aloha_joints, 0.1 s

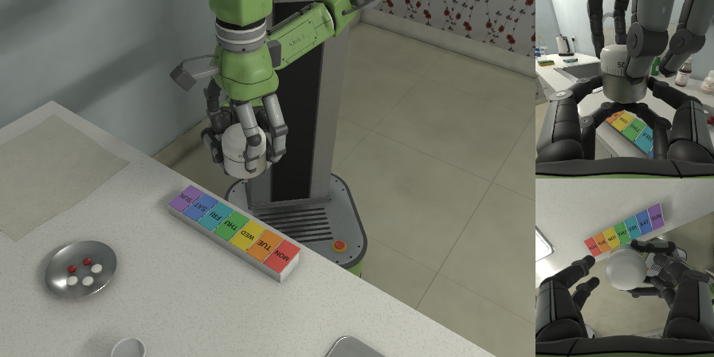R joints 1 5 82 20 128 138 -76, 570 -207 187, 0 0 -100, -92 -38 0, 81, tips 18 -49 146, 18 48 147, -18 48 147, -18 -49 146. L joints -59 13 18 48 65 64 -4, 563 -207 133, 100 -8 0, -8 -100 1, 55, tips 18 35 146, 18 -35 146, -18 -5 139, -18 5 139. Torso joints 842. Camera 1104 -253 633, -71 10 -70, 14 99 0
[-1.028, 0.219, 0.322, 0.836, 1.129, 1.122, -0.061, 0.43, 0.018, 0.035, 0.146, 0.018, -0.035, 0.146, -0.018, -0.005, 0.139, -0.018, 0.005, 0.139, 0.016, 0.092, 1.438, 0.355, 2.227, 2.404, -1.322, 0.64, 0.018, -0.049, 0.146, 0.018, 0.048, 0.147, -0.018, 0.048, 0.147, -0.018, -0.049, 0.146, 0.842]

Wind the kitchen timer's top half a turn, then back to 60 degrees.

[-1.028, 0.219, 0.323, 0.836, 1.129, 1.122, -0.062, 0.32, 0.018, -0.001, 0.133, 0.018, 0.013, 0.125, -0.018, 0.010, 0.131, -0.018, -0.010, 0.131, 0.015, 0.093, 1.433, 0.358, 2.229, 2.400, -1.318, 0.65, 0.018, -0.049, 0.146, 0.018, 0.049, 0.147, -0.018, 0.049, 0.147, -0.018, -0.048, 0.146, 0.842]
